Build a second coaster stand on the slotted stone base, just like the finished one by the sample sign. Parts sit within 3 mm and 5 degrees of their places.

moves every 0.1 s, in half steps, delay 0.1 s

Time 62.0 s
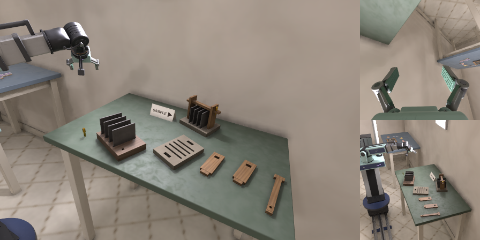C530 R390573484476573564406500465096e385537432

hold
R500494500
R500480500e500480500
R500462500e500462500
R500444500e500444500
R500438500e500438500
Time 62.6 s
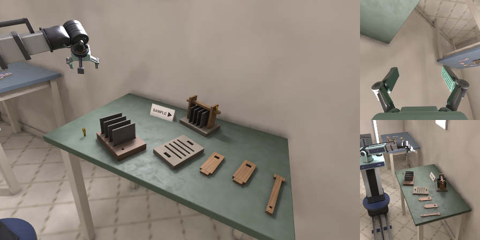C530 R390570484476573564406500465096e385534432

R500440500e500440500
R500452500e500452500
hold
hold
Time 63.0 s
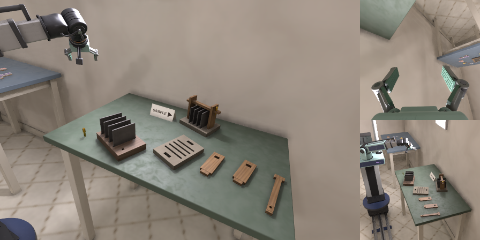C530 R390562484476573564406500465096e385525432

hold
hold
R503500497501498498460
R507502490500496494460
R520506477501490484460
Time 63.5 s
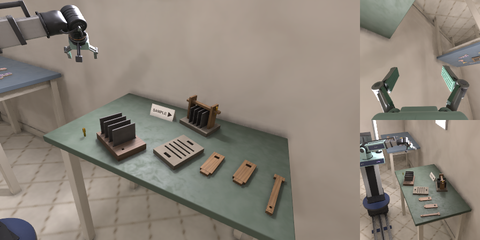C530 R390560484476573564406500465096e385523432

R530510465502484473460
R538512453505476464460
R544514447504474459474
R547516443503472457500
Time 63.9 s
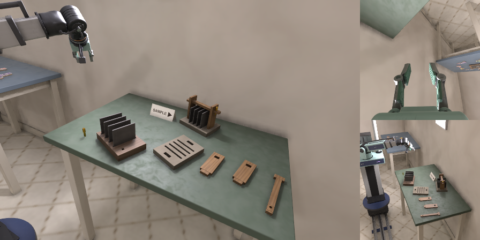C530 R394561479480575563410511458036e386523429

R547516443501472456500
R547516441498470458500
R545516441498470458500
R547516441498470458500
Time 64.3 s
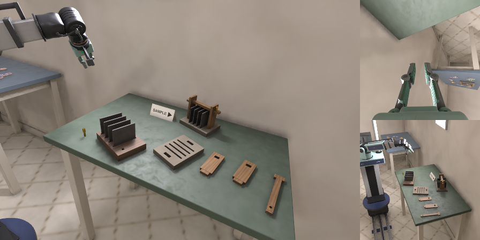C530 R401563471488578562423532445022e388524422

R547516443497470457500
R547516443497470457500
R547516441494470458500
R547516441494468458500
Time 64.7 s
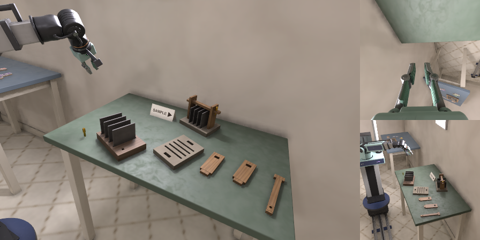C530 R409566461496580560442547433022e390525415

R547516441492468458500
R547516441492468460500
R547514443490470459500
R547514441490470459500
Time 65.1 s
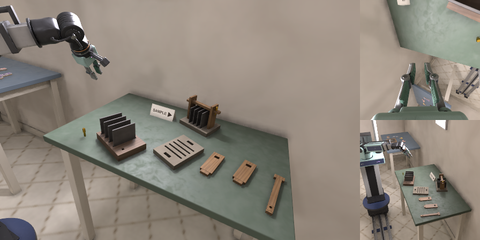C530 R416568452505582557466555424022e392527409

R547516441487468460500
R547516441487468460500
R547516441487468462500
R547516443485468462500
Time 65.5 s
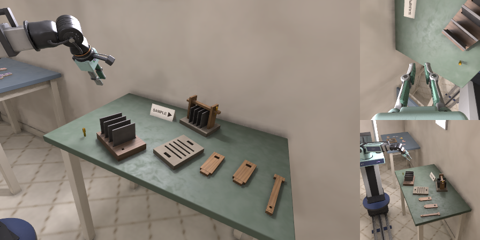C530 R424571443513583554493555417022e394528403

R547516441485468462500
R547516441483468461500
R547514441483468461500
R545514441482468463500
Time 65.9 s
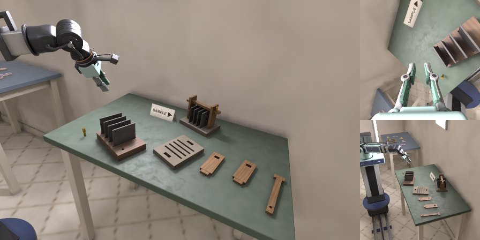C530 R431573434521584551518548414022e396530397

R547516441480468464500
R547516441480468464500
R547516441478468464500
R547518441477468466500
